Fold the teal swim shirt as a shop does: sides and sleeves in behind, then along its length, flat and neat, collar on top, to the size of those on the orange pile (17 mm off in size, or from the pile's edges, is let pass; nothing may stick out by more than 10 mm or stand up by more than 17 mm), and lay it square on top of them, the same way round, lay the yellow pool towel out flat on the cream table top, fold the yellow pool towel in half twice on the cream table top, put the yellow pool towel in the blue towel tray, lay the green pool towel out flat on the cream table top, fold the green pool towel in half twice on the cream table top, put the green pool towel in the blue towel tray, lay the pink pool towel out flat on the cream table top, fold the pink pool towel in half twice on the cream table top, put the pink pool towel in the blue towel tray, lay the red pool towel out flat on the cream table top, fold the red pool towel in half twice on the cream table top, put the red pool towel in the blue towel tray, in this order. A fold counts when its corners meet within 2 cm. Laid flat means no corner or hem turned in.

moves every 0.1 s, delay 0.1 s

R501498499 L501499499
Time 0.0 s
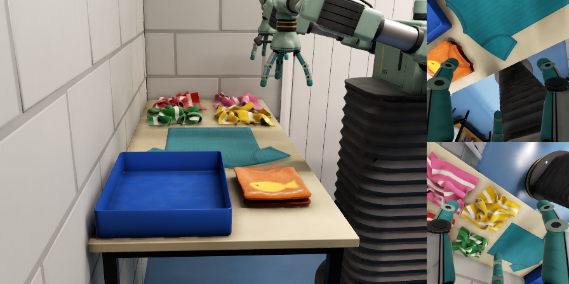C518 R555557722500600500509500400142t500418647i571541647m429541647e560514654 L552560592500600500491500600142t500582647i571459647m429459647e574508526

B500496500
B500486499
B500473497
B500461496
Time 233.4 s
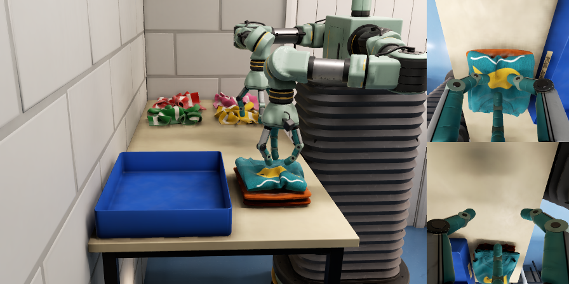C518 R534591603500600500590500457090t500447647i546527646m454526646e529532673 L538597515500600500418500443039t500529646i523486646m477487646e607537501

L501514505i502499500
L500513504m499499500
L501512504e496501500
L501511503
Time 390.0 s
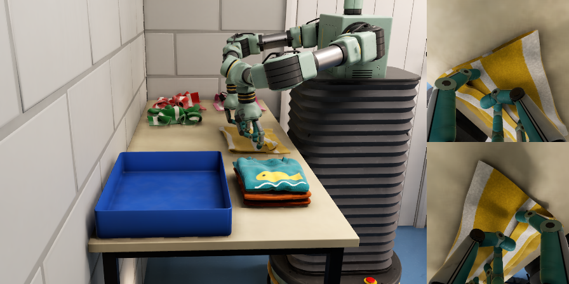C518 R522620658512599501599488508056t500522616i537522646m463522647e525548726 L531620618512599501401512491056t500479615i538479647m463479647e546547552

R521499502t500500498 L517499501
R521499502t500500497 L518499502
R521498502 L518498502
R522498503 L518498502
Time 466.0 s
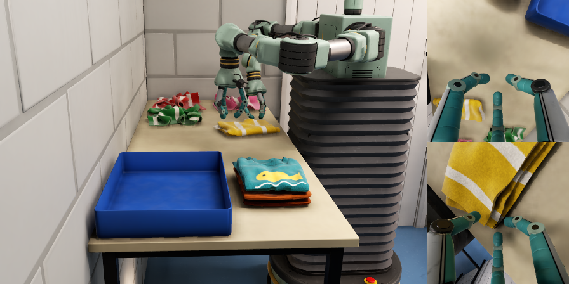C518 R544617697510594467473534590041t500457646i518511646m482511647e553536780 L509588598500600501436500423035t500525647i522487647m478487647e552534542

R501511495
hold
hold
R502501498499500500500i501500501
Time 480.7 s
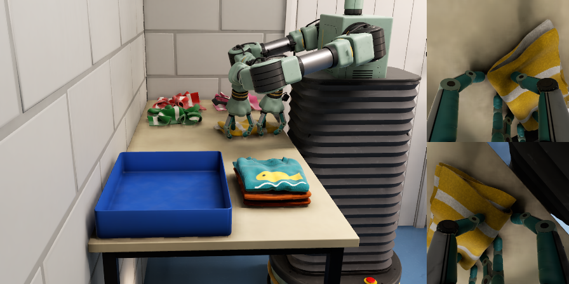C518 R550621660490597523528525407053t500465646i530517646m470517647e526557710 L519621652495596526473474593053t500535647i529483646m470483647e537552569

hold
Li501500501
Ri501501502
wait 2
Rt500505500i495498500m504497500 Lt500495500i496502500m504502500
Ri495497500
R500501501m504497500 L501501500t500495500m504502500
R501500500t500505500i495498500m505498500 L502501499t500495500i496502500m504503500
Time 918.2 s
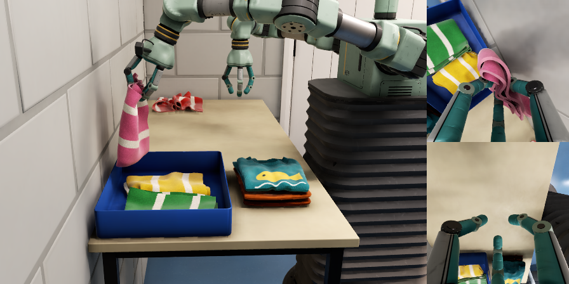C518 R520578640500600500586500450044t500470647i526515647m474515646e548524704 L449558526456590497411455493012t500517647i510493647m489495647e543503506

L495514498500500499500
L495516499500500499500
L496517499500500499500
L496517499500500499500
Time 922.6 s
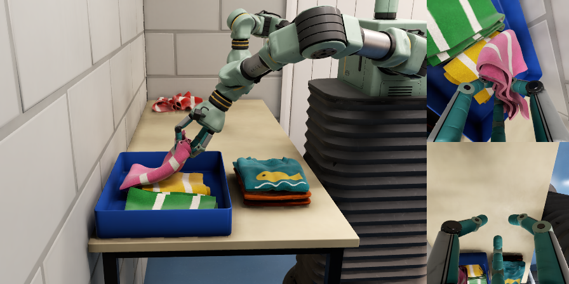C518 R520578640500600500586500450044t500470647i526515647m474515646e548524704 L478597528443582495418443493012t500517647i510493647m489496647e552515483

L510509501500500502500
L510508501500500502500
L509507501
L509507500500500502500
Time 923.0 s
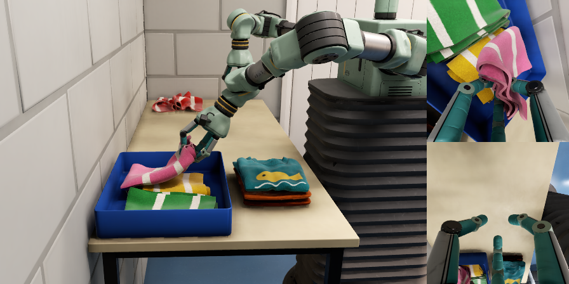C518 R520578640500600500586500450044t500470647i526515647m474515646e548524704 L481600529441581495419441493012t500517647i510493647m489496647e553517482

L508506501
L507505500
hold
L503501500
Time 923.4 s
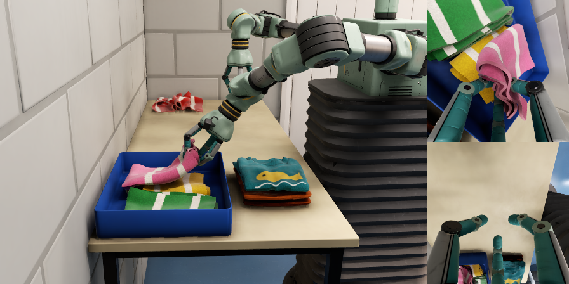C518 R520578640500600500586500450044t500470647i526515647m474515646e548524704 L483602529440580495420440493012t500517647i510493647m489496647e553519481

hold
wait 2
L502500500
L503503500
L504505501
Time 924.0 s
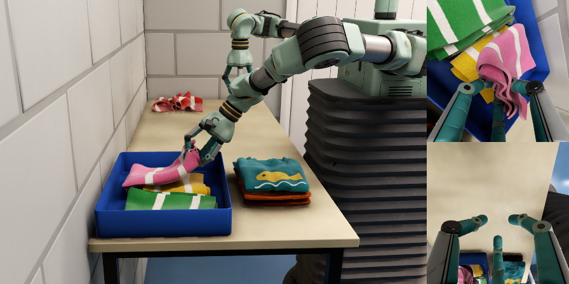C518 R520578640500600500586500450044t500470647i526515647m474515646e548524704 L483603529440580495420440493012t500517647i510493647m489496647e553520481

L505507501
L505506501
L504505501499500501500
L503503500
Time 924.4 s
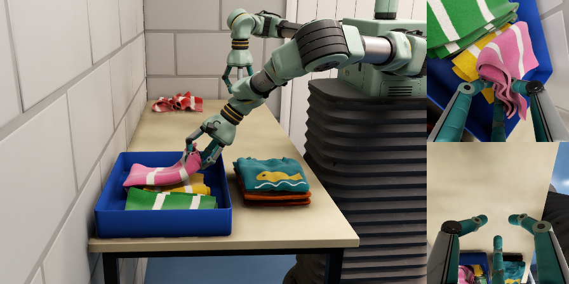C518 R520578640500600500586500450044t500470647i526515647m474515646e548524704 L485605529440580495420440493012t500517647i510493647m489496647e553522481

hold
hold
hold
hold
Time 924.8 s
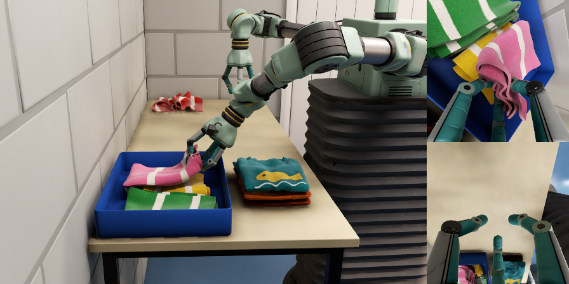C518 R520578640500600500586500450044t500470647i526515647m474515646e548524704 L485606529440580494421439493012t500517647i510493647m489496647e552522481

Lt500486492i484511488m518509488
Lt500500497i500502496m502499496
Lt500517500i518491500m483488500
Lt500522500i524487501m477484500
Lt500522501i526486501m475484501
Lt500511500i515492500m485491500
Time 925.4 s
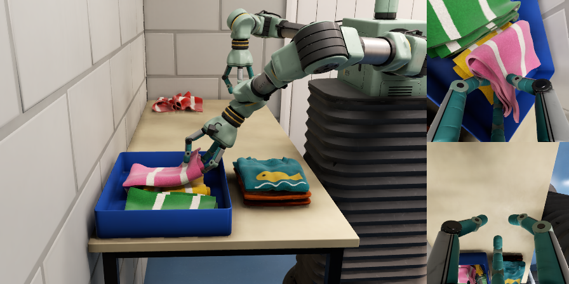C518 R520578640500600500586500450044t500470647i526515647m474515646e548524704 L485606529440580494421439493038t500531647i522487646m478487646e552522481

Lt500503500i505497500m494497500
Lt500499500
Lm501501500
hold
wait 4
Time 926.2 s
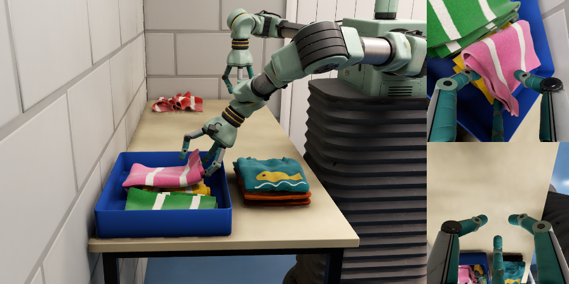C518 R520578640500600500586500450044t500470647i526515647m474515646e548524704 L485606529440580494421439493066t500541647i535479647m465479647e552522481

L502499500
L503500500
L505500500
L507500500
L508498501500500499500e499497502
L509496501e500494501
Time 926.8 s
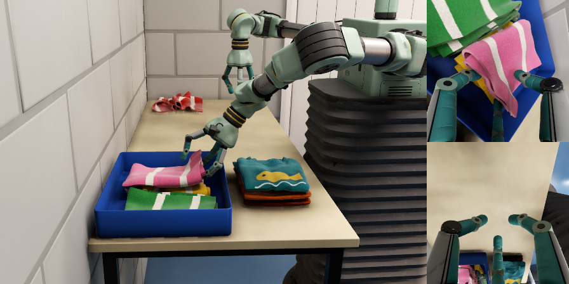C518 R520578640500600500586500450044t500470647i526515647m474515646e548524704 L486606529440580494421439493066t500541647i535479647m465479647e553523481

L509493501501500498500
L510491501501500497500
L511488500501500496500
L511487500500500496500
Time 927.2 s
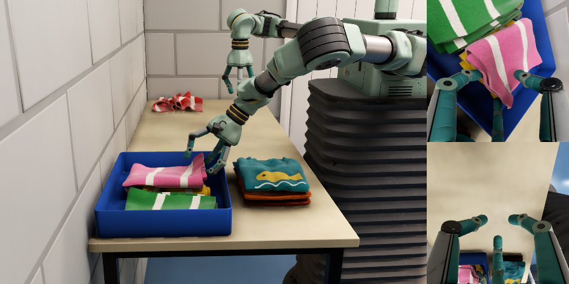C518 R520578640500600500586500450044t500470647i526515647m474515646e548524704 L489605530442581495419441493066t500541647i535479647m465479647e553520481

L511486500500500496500
L511486501500500495500
L511486501500500495500
L510485501501500495500
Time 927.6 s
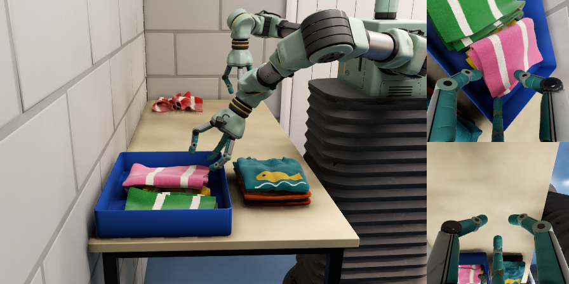C518 R520578640500600500586500450044t500470647i526515647m474515646e548524704 L492601530446584495417445493066t500541647i535479647m465479647e555517480

L511485501501500495500
L511484501501500495500
L511483501500500494500
L510483501500500494500
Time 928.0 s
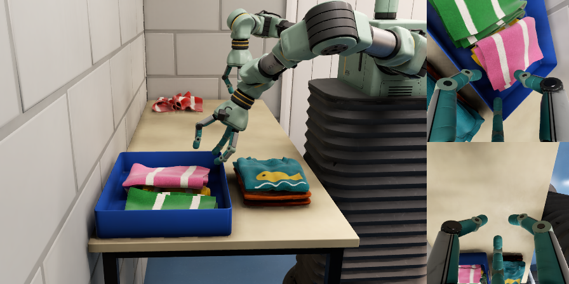C518 R520578640500600500586500450044t500470647i526515647m474515646e548524704 L495597530450587496414450493066t500541647i535479647m465479647e556513479

L509483501500500494500
L508483501501500494500e503485503
L508483501501500494500
L507483500501500493500
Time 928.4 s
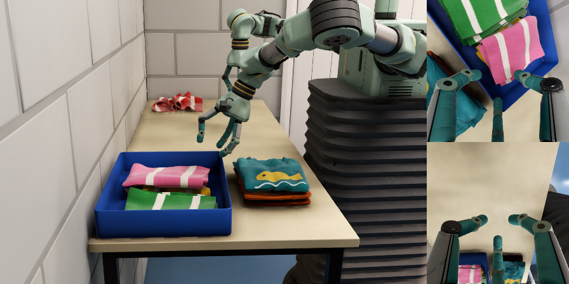C518 R520578640500600500586500450044t500470647i526515647m474515646e548524704 L498592530456590496411456492066t500541647i535479647m465479647e558508479

L507483501500500493500
L506483500500500494500
L505484501500500494500
L505484500501500494500
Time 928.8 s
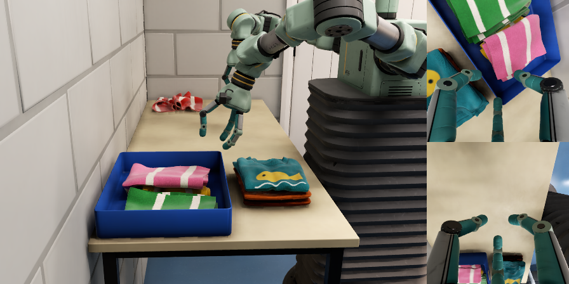C518 R520578640500600500586500450044t500470647i526515647m474515646e548524704 L500587530463593496408462492066t500541647i535479647m465479647e559503480

L504484500501500494500
L504485500501500494500
L504486500501500494500
L504486500500500494500
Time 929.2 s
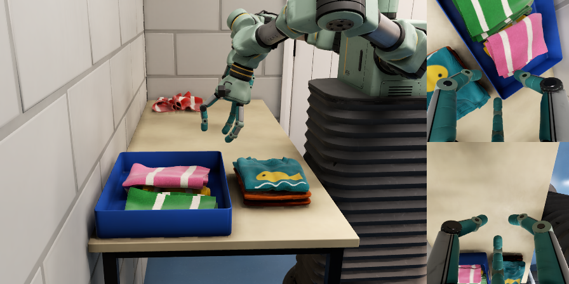C518 R520578640500600500586500450044t500470647i526515647m474515646e548524704 L501582530469595497405469492066t500541647i535479647m465479647e560501480

L503487500500500495500
L503488500500500495500
L502489501501500496500
L502489500501500496500
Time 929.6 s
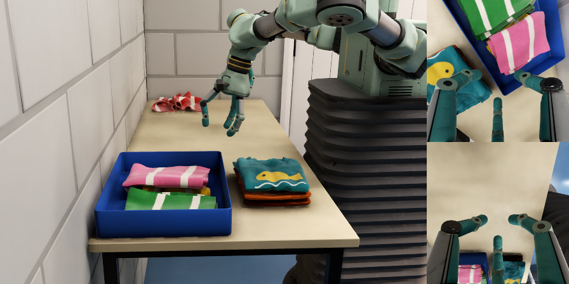C518 R520578640500600500586500450044t500470647i526515647m474515646e548524704 L502579531474597497404474492066t500541647i535479647m465479647e560498481

L502491500
L502492500500500497500
L501494500
L501495500500500498500
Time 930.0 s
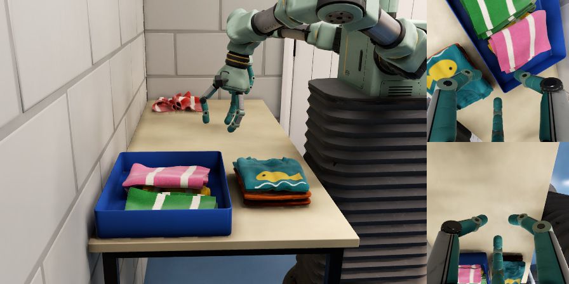C518 R520578640500600500586500450044t500470647i526515647m474515646e548524704 L502576531478597498403478492066t500541647i535479647m465479647e561497482

hold
hold
hold
hold
B500497500
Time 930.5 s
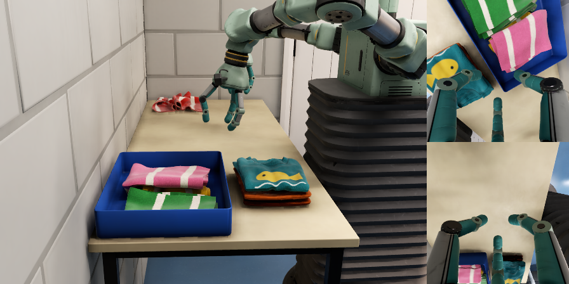C518 R520578640500600500586500450044t500470647i526515647m474515646e548524704 L502575531479598498403479492066t500541647i535479647m465479647e560497482

B500490500
L501499501 B499479500
B498467500
B498457500
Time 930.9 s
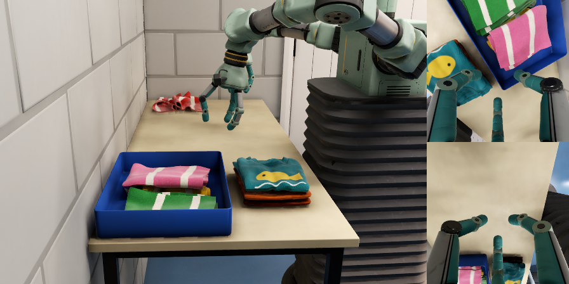C518 R520578645500600501587500450044t500470647i526515647m474515646e548524709 L502576535479598499403479491066t500541647i535479647m465479647e560497486

B498449499
B498443499
B498438499
B498436500
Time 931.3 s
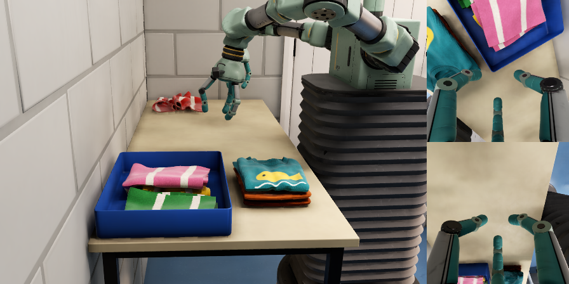C518 R519578669500600500586500450044t500470647i526515647m474515646e547524730 L501575560479598498403479492066t500541647i535479647m465479647e559497508

B497436500
B497439499
B498443499
B498449499
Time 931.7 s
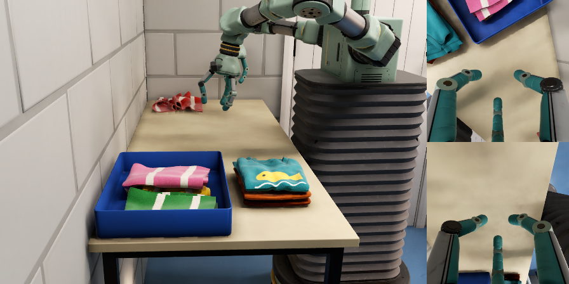C518 R518578696500600500586500449044t500470647i526515647m474515646e546524757 L500575587479598498403479492066t500541647i535479647m465479647e558497534

B498456500
B499466500
B499477500
B499489500
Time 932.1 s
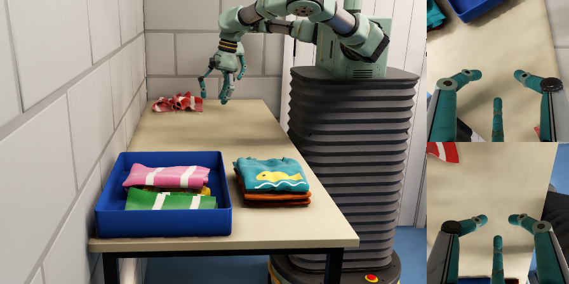C518 R517578714500600500586500449044t500470647i526515647m474515646e545524776 L499575604479598498403479492066t500541647i535479647m465479647e558497553

hold
hold
hold
hold
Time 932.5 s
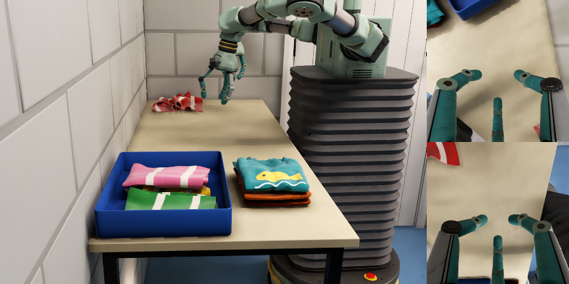C518 R518578714500600500586500450044t500470647i526515647m474515646e545524778 L500576604479598498403479492066t500541647i535479647m465479647e558497556

hold
hold
hold
hold
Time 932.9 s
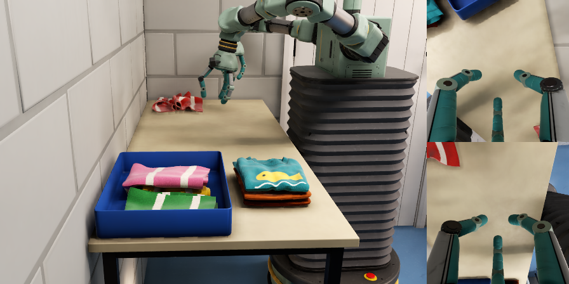C518 R517578715500600500586500449044t500470647i526515647m474515646e546524779 L499575605479598498403479492066t500541647i535479647m465479647e557497556

R496500503500500501500 L504499500501498500500t500498500i498501500m501501500
R491502508499500502500 L507500502501497499500t500490500i491505500m509505500
R484504514499499503500 L510500505502495499500t500495499i494503499m505503499
R480506518499499504500 L513501506502493498500t500484495i480512493m520512493
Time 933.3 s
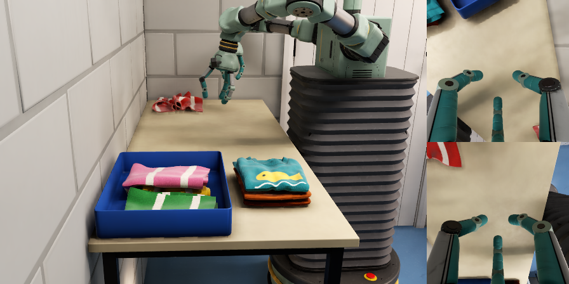C518 R516579716499600500586501450044t500470647i526515647m474515646e546525779 L500576605480598498403480490056t500536647i531482647m468482647e558497556

R476509521499499505500 L516501507502492498500t500495500i496503500m504502500
R473511522498499505500 L517502507503491497500t500497501m502501501
R471514523498499506500 L519502508503490497500t500493499i491505498m508505498
R470516524498499506500 L520502509504489497500t500501501i502498501m498499501
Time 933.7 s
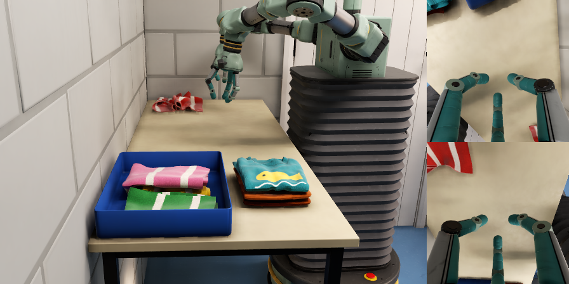C518 R508582722495600498587504451044t500470647i526515647m474515646e549526782 L505576608482598499403482481040t500529646i524486646m476486646e558497556

R469519525498498507500 L522502510504488497500
R468521525498498507500 L523502510504487497500
R469523525498498507500 L523502510504487496500i504498501
R469525524498498508500 L523503510504487496500
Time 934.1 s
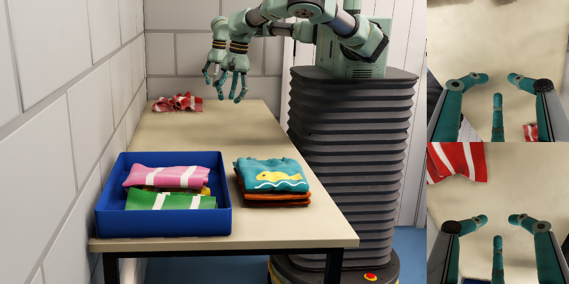C518 R497588730488599495587508452044t500470647i526515647m474515646e551530785 L512577611485599501406486468041t500529647i524485646m475486646e558498555

R471526522498498508500 L523503510504487496500
R472527521498498508500 L523503510504487496500
R474528519498498507500 L523502510504488497500
R476529517498498507500 L522502509504488497500
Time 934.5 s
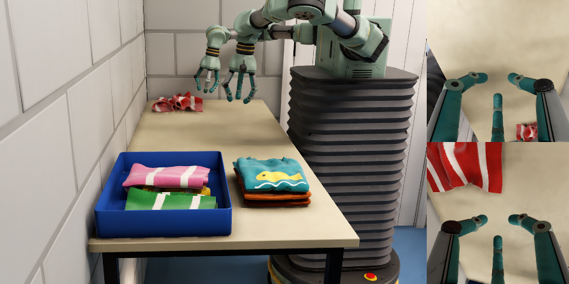C518 R487597737480598492588514454044t500470647i526515647m474515646e553536787 L519579614489599504412492454042t500529647i525485646m475485646e558499554

R478530515499499507500 L521502509504489497500
R481530513499499506500 L520502508503489497500
R483529511499499506500 L518502508503490497500
R486528509499499505500 L516502506503491497500e499502500
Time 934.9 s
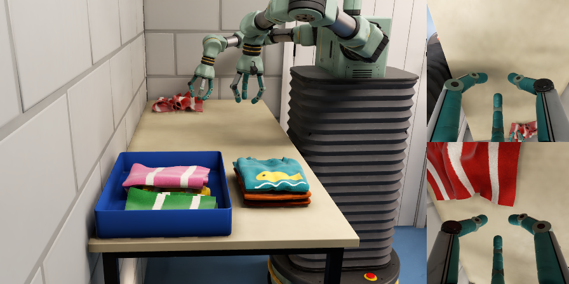C518 R480607742474596491587519455044t500470647i526515647m474515646e554542787 L525580617492599506418497443042t500529647i525485646m475485646e559500553

R488524507499499505500 L514501505503493498500
R491519505 L512501504502494498500
R495512503500499503500
R498506502 L505500501
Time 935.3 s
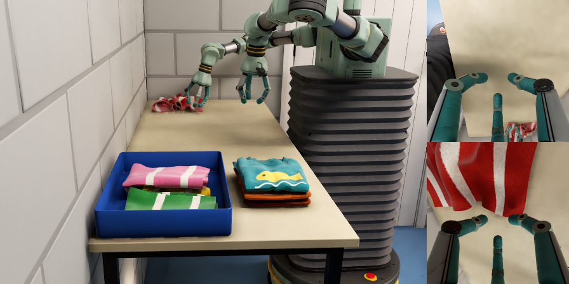C518 R476615744470595489587522456044t500470647i526515647m474515646e554547786 L529580619494599508423500437042t500529647i525485646m475485646e559500552

hold
L502499500
R501498500500500500500
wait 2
R501499499
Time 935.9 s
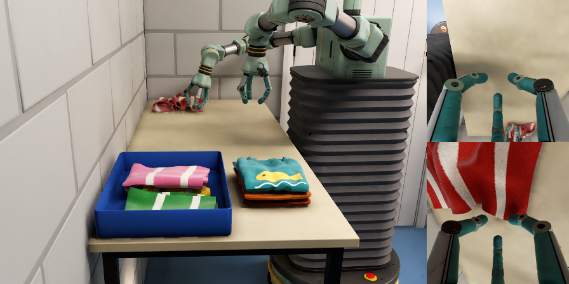C518 R475616745469595489587523456044t500470647i526515647m474515646e554548786 L530581620494599508423501436042t500529647i525485646m475485646e559501552

R501502499
R501506499
R501509499
R501509499
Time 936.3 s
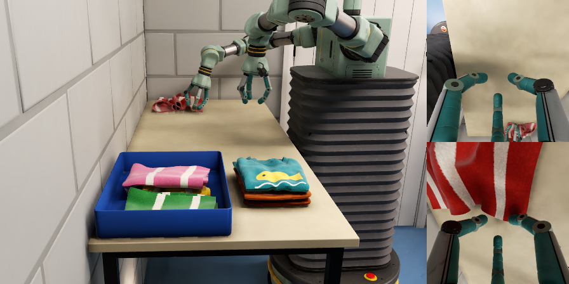C518 R475617745469595489587523456044t500470647i526515647m474515646e554548786 L530581620494599508423501436042t500529647i525485646m475485646e559501552

R501507499
R502504499
R504503495
R506502491
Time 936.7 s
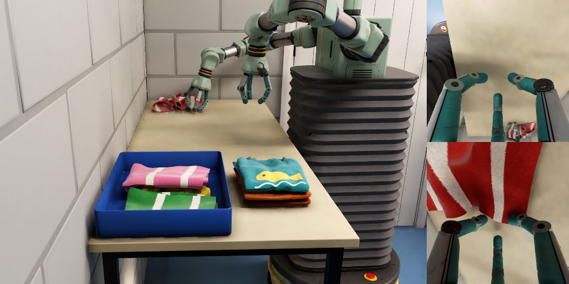C518 R475619745469595489587523456043t500470647i525514646m474515646e554549785 L530581620494599508423501436042t500529647i525485646m475485646e559501552

R508501487
R511501484i501503502
R512500482499500499500i502504502
R514501482i502505502
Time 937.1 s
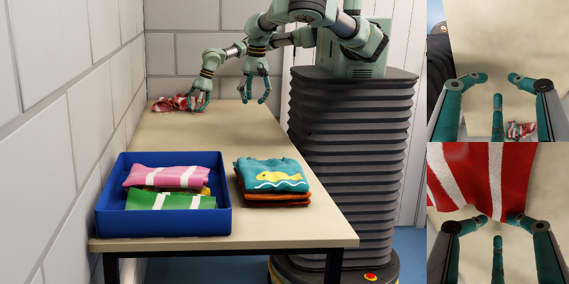C518 R477620741469595489587524456042t500470647i524512646m474515646e554550785 L530581620494599508423501436042t500529647i525485646m475485646e559501552

R515501480i503506502
R516501479499499499500i503506502
R516501478i504507502
R517501478
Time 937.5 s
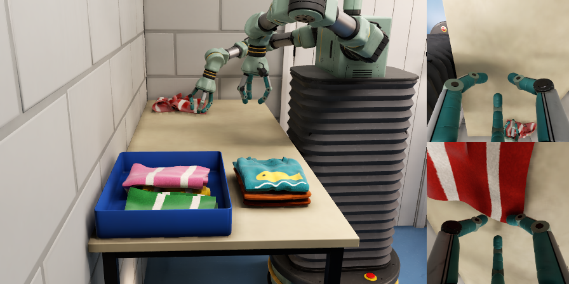C518 R481620736470595489587522456042t500470647i524512646m474515646e554550785 L530581620494599508423501436042t500529647i525485646m475485646e559501552

R518502477i504507502
R519502476499500499500i504507502
R520502475i505507502
R520501475499500498500i505508502
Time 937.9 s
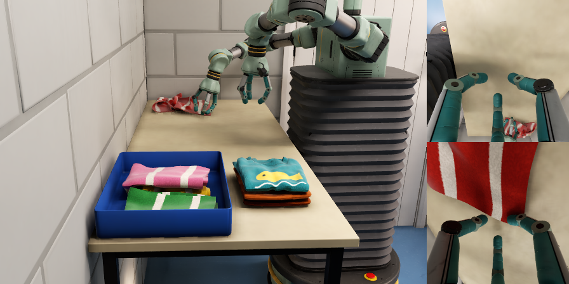C518 R486619729470595488587522457042t500470647i524513646m474515646e553550784 L530581620494599508423501436042t500529647i525485646m475485646e559501552

R521502475
R522502474
R522502474500500498500
R523502474i504508502
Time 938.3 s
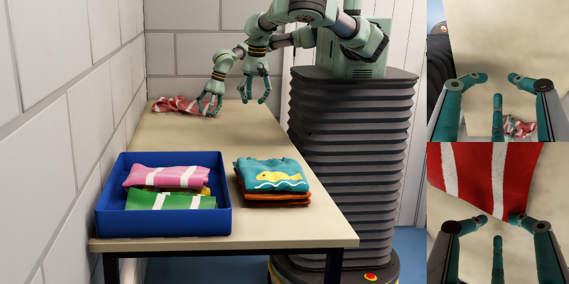C518 R492619721471595488588521457043t500470647i525514646m474515646e552551783 L530581620494599508423501436042t500529647i525485646m475485646e559501552

R523502474
R524501474499500498500
R525502473
R525501473499500498500i505507503
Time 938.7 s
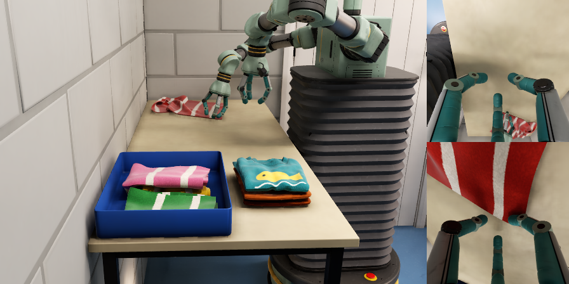C518 R498619713473596488588519457043t500470647i525515646m474515646e550552781 L530581620494599508423501436042t500529647i525485646m475485646e559501552

R525502474
R525501474500501498500
R526502475
R526501475500501498500
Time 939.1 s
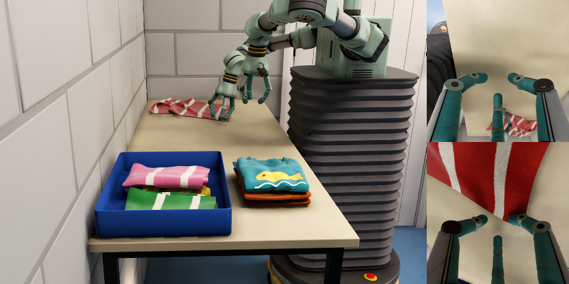C518 R505619705474596488588518456044t500470647i526515647m474515646e547554777 L530581620494599508423501436042t500529647i525485646m475485646e559501552

R526502476500500498500
R526502476500500498500
R526501477500500498500i504506501
R525501477500501498500
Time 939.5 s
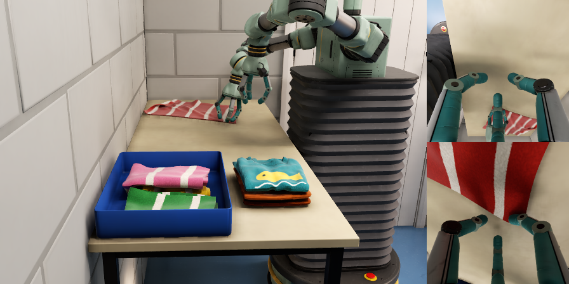C518 R512619698476596488588516456044t500470647i526515647m474515646e544555773 L530581620494599508423501436042t500529647i525485646m475485646e559501552

R525501478500501498500
R525501478500501498500i503505501
R525501479500500498500
R524501480500500498500i502504501
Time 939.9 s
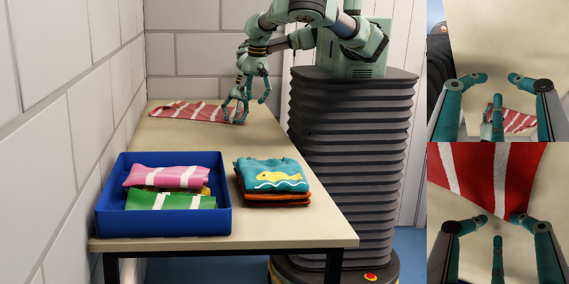C518 R519619691478597488588515455045t500470647i527516647m474515646e541557768 L530581619494599508423501436042t500529647i525485646m475485646e559501552

R523501481501500498500
R523501482501501498500
R522501483500501498500i501503501
R522501484500501498500
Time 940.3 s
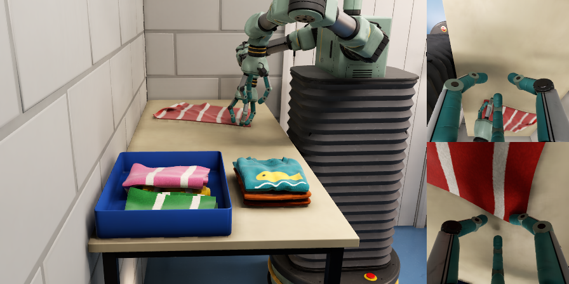C518 R526619685480597489588513455045t500470647i527516647m474515646e538559762 L530581619494599508423501436042t500529647i525485646m475485646e559501552

R521501485500500498500
R520501486
R519501487500500498500
R518501488501501498500i501503500
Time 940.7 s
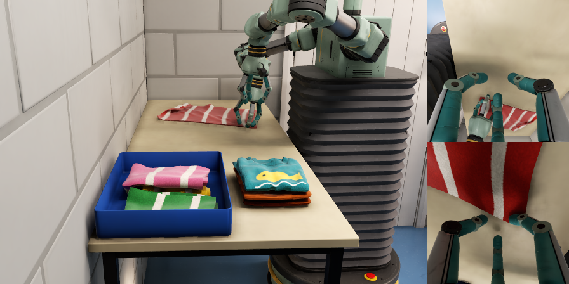C518 R532620680482598489588512455044t500470647i526516647m474515646e535560756 L530581619494599508423501436042t500529647i525485646m475485646e559501552

R517501488
R515501490i501502500
R511500493
hold
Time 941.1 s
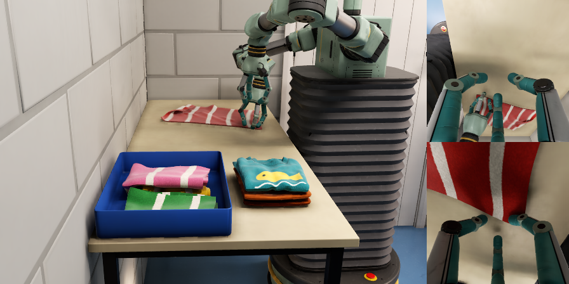C518 R537620676483598490588511454044t500470647i525515646m474515646e533562751 L530581619494599508423501436042t500529647i525485646m475485646e559501552

hold
Ri502502501
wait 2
R500497501t500491500i511508501m493504500 L501499501
R499494501t500484500i520513500m486508500 L501499502
